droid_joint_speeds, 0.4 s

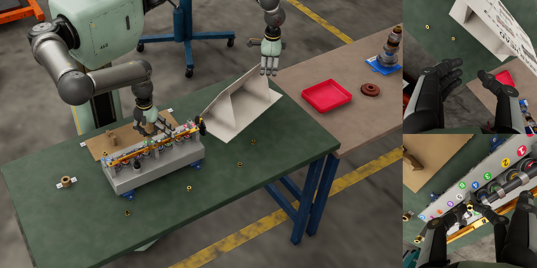R joints 100 22 -111 127 -69 -3 150, 370 -63 164, -1 2 -100, 74 67 1, 8, tips 0 -14 144, 23 93 137, 0 12 146, -23 99 133. L joints 128 51 -131 89 -80 23 69, 559 414 317, 1 -1 -100, -60 80 -1, 28, tips 0 24 145, 23 -22 146, 0 -22 146, -23 -23 147. Torso joints 857. Base. Camera 1395 -801 1438, -49 49 -72, 71 70 0

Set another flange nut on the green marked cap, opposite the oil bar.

[0.01, 0.00, -0.01, 0.00, 0.01, 0.00, -0.20, 0.92, 0.000, -0.031, 0.013, 0.000, 0.003, -0.002, 0.000, 0.048, 0.021, 0.000, 0.000, 0.000, 0.00, 0.00, 0.00, 0.00, 0.00, 0.00, 0.00, 0.77, 0.000, 0.000, 0.000, 0.000, 0.000, 0.000, 0.000, 0.000, 0.000, 0.000, 0.000, 0.000, 0.000, 0.000, 0.000, 0.000]
